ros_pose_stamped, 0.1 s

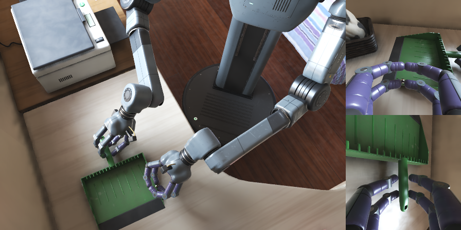R 670 -416 800, 59 -31 -74, 55 -52 66, 25, tips 22 -21 176, 22 23 176, -22 18 175, -22 -19 175. L 755 -198 824, 58 -48 -66, -64 -77 0, 0, tips 22 10 155, 22 -6 156, -22 -13 155, -22 12 156. Camera 934 -67 1860, -41 -13 -90, -32 95 1
right_pose: {position: {x: 0.6700, y: -0.4157, z: 0.7999}, orientation: {x: 0.843, y: 0.400, z: 0.216, w: 0.286}}
right_gripper: {position: 0.0248}
right_thumb: {thumb_x: 0.0221, thumb_y: -0.0215, thumb_z: 0.1759}
right_index: {index_x: 0.0221, index_y: 0.0225, index_z: 0.1760}
right_middle: {middle_x: -0.0221, middle_y: 0.0181, middle_z: 0.1746}
right_ring: {ring_x: -0.0221, ring_y: -0.0187, ring_z: 0.1752}
left_pose: {position: {x: 0.7551, y: -0.1979, z: 0.8239}, orientation: {x: 0.857, y: -0.309, z: 0.387, w: 0.140}}
left_gripper: {position: 0.0000}
left_thumb: {thumb_x: 0.0221, thumb_y: 0.0098, thumb_z: 0.1553}
left_index: {index_x: 0.0221, index_y: -0.0062, index_z: 0.1556}
left_middle: {middle_x: -0.0221, middle_y: -0.0134, middle_z: 0.1555}
left_ring: {ring_x: -0.0221, ring_y: 0.0123, ring_z: 0.1556}

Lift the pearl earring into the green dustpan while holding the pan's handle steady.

right_pose: {position: {x: 0.6702, y: -0.4161, z: 0.7998}, orientation: {x: 0.844, y: 0.400, z: 0.215, w: 0.287}}
right_gripper: {position: 0.0101}
right_thumb: {thumb_x: 0.0221, thumb_y: -0.0157, thumb_z: 0.1744}
right_index: {index_x: 0.0221, index_y: 0.0132, index_z: 0.1734}
right_middle: {middle_x: -0.0221, middle_y: 0.0134, middle_z: 0.1728}
right_ring: {ring_x: -0.0221, ring_y: -0.0140, ring_z: 0.1734}
left_pose: {position: {x: 0.7785, y: -0.2382, z: 0.8180}, orientation: {x: 0.853, y: -0.300, z: 0.405, w: 0.138}}
left_thumb: {thumb_x: 0.0221, thumb_y: 0.0081, thumb_z: 0.1543}
left_index: {index_x: 0.0221, index_y: -0.0032, index_z: 0.1546}
left_middle: {middle_x: -0.0221, middle_y: -0.0106, middle_z: 0.1542}
left_ring: {ring_x: -0.0221, ring_y: 0.0095, ring_z: 0.1543}
